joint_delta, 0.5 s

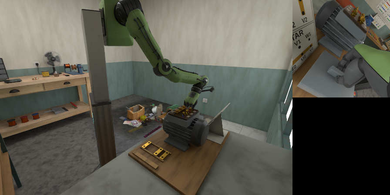R joints 23 14 53 -112 149, 394 -327 92, -3 10 -99, -94 -34 -1, 9, tips 15 33 124, 24 57 125, 7 57 125, -10 42 57. Torso joints 910. Base. Camera -194 -923 469, 40 86 -32, 90 -43 -1

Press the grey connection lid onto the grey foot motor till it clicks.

R502500493506500491t502516495i499493497m499493497r500500500 T536 B500500500
